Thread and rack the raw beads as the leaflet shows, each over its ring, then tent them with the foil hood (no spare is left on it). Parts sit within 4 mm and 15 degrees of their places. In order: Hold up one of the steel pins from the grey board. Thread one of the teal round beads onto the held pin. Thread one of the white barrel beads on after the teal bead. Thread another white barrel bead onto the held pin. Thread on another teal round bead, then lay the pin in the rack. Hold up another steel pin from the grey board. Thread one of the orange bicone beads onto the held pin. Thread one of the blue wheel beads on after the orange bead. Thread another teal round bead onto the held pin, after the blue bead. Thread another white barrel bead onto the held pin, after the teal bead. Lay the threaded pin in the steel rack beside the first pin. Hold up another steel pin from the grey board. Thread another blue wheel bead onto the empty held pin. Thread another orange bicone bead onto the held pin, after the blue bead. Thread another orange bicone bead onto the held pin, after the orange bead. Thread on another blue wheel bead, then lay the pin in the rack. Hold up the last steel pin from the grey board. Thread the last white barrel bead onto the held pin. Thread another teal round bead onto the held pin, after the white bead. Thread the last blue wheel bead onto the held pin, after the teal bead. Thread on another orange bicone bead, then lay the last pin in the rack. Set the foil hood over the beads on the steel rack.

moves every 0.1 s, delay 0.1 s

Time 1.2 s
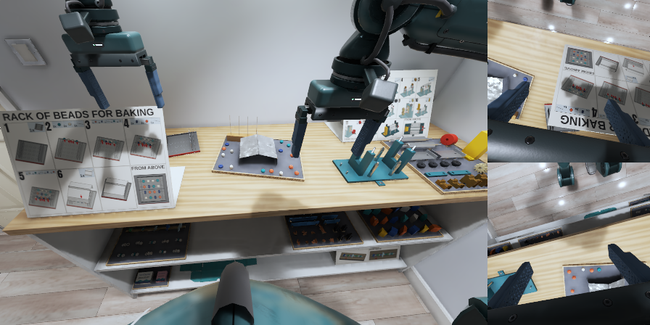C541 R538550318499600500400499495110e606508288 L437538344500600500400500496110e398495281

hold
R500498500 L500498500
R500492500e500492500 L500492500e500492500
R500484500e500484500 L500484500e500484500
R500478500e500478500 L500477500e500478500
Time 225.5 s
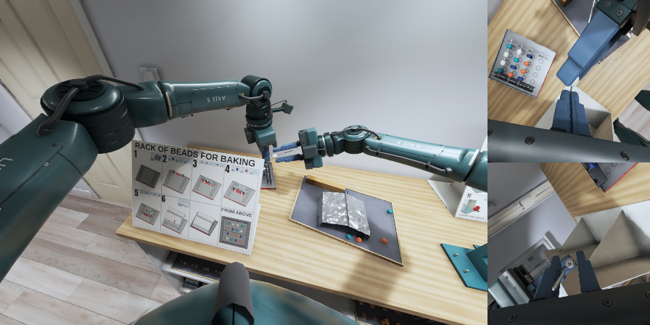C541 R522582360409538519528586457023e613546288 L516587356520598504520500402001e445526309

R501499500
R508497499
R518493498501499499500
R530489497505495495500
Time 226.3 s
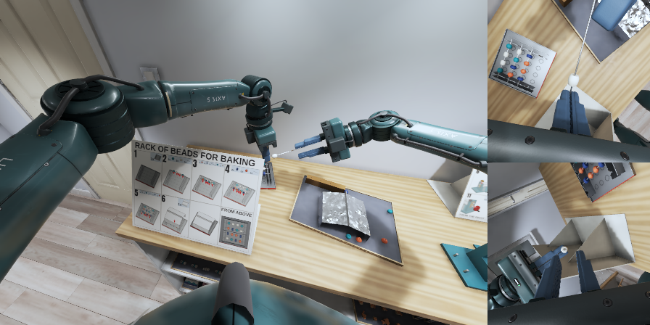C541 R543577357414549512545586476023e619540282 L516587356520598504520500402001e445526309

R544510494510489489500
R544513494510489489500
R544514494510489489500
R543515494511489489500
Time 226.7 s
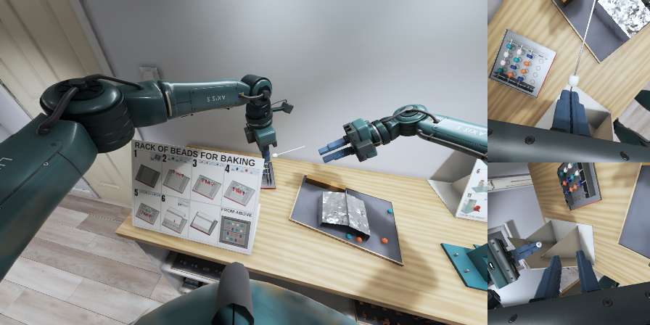C541 R561582355421561508561579497023e622539278 L516586356520598504520500402001e445526309

R543515494511489489500
R543514493510489489500
R543515493510489489500
R542518494511489489500e504499494
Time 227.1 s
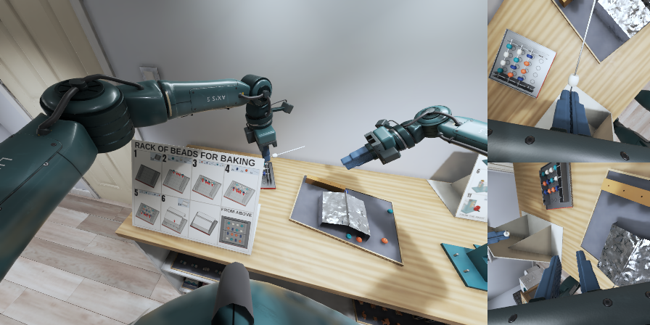C541 R580588352431572507571567520023e624540274 L516587356520598504520500402001e445526309

R540521494511489489500e504498493
R537525494511489489500
R536528495511489488500
R536529495510489488500
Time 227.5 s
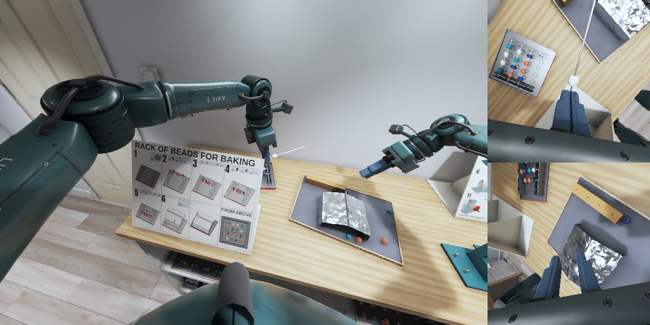C541 R596599350442581510576550542023e625540271 L516587356520598504520500402001e445526309

R536529494510489489500
R535529494511489489500
R535529494511489489500
R535529494511489489500
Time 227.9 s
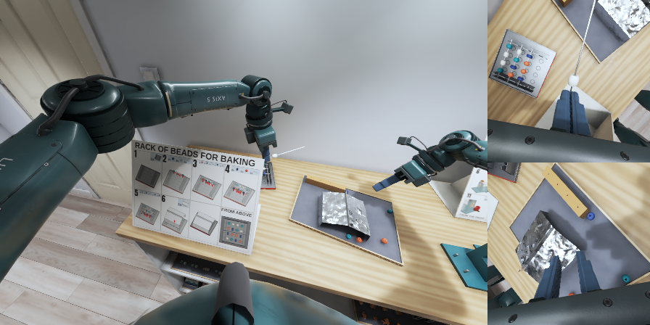C541 R611611348454588515574529560023e626543268 L516587356520598504520500402001e445526309

R536529495511489489500
R536529495511489489500
R533528495510490490500
R525523496508492492500
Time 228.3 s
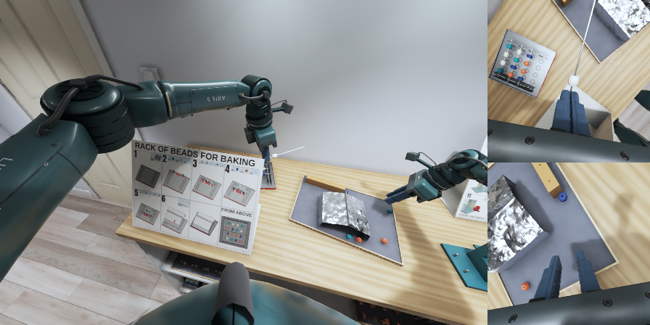C541 R626624346465591523567507574023e627546266 L516587356520598504520500402001e445526309

R516516497505495494500
R508508499
R503503500501499499500
hold
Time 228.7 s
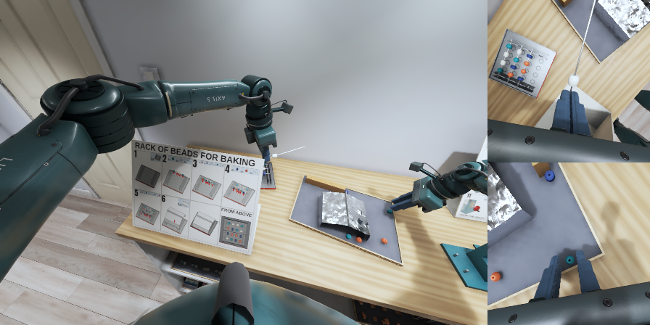C541 R631628345469591526563500577023e627547265 L516587356520598504520500402001e445526309

hold
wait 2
R499507499
R498514499
R498518499
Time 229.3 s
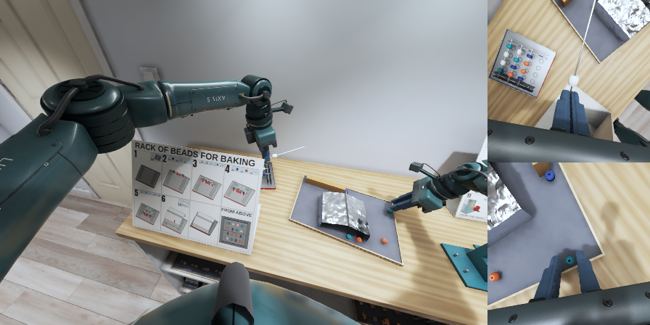C541 R630630345469591526563500577023e627548266 L516587356520598504520500402001e445526309

R499517500
R499510500
R500503500
hold
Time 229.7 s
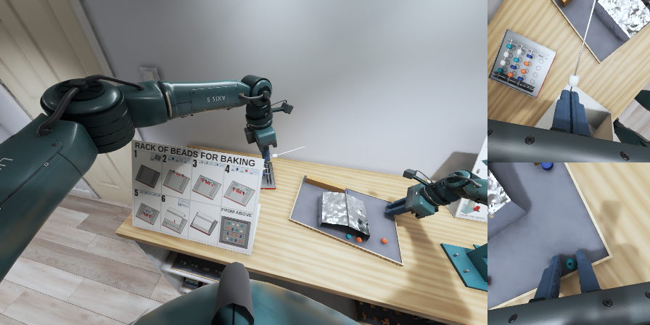C541 R630635345469591526563500577023e626551267 L516587356520598504520500402001e445526309

hold
R500500500500500500490
hold
hold
R500500500500500500496
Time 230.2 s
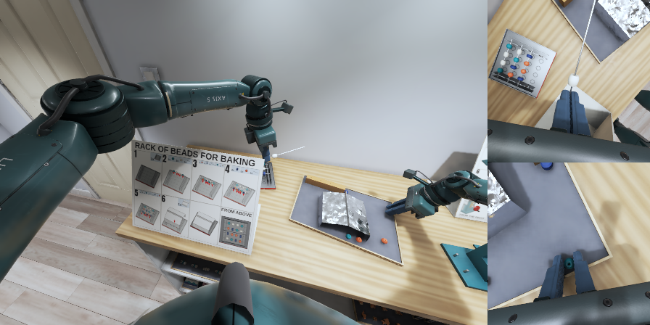C541 R630635345469591526563500577015e626551267 L516587356520598504520500402001e445526309

R500495500
R499487500
R492480502497503503500
R481477505493507507500
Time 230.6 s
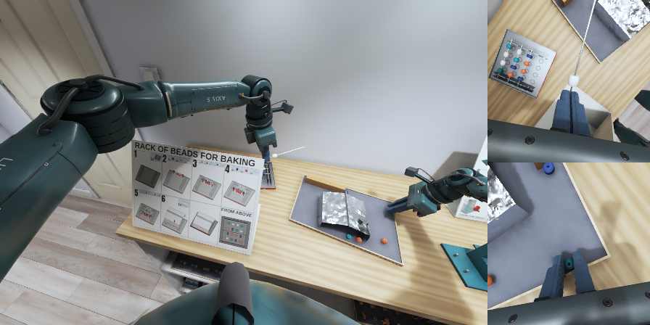C541 R629631345468591525565502576015e626548266 L516587356520598504520500402001e445526309

R471477507491510509500
R467479508490511510500e497491510
R467481508489511511500e495494513
R467482508489511512500
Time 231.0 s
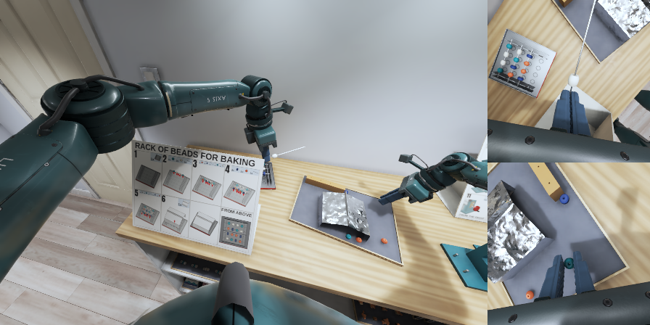C541 R616622348458589517573523564015e625546270 L516587356520598504520500402001e445526309

R467483507489511511500
R467482507489511511500
R468480508489511511500
R469479508489511511500
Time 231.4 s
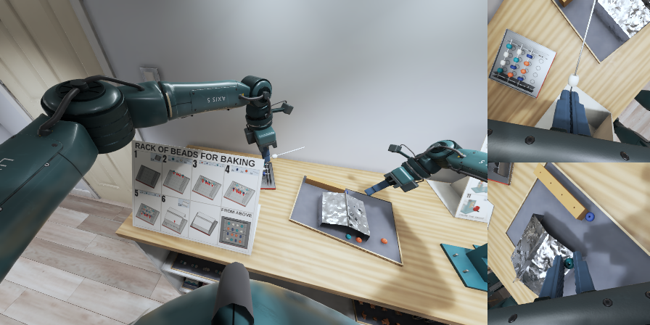C541 R602614351446583511577544546015e623545274 L516587356520598504520500402001e445526309

R470478508489511511500
R470477507490511512500
R471477507490511511500
R471477507489511511500
